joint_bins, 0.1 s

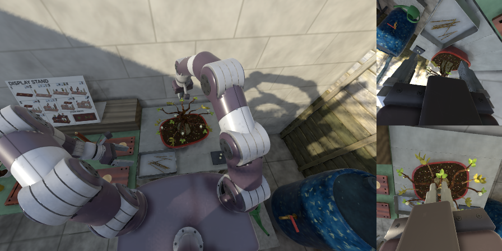R joints -14 33 13 75 -1 43 0, 579 -57 341, 26 6 -96, 25 -97 1, 12. L joints 42 15 47 101 -137 -51 -141, 311 255 226, 8 -64 -77, 89 39 -23, 94. Torso joints 805. Base. Camera 12 -9 889, 55 -8 -83, -15 -99 0

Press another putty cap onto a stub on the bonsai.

128 129 129 128 128 126 128 0 128 128 128 128 128 128 128 255 128 128 128 128
